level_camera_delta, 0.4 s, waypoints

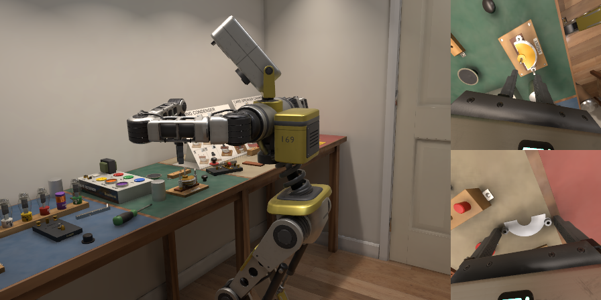R 258 485 2173, 0 100 0, 79 0 61, 110. L -192 369 1536, 0 100 0, 23 0 -97, 34. Base. Camera 501, -1 21 98, 100 4 0

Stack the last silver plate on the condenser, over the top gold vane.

R500500500500500500483 L444496399499499501512 B500500500
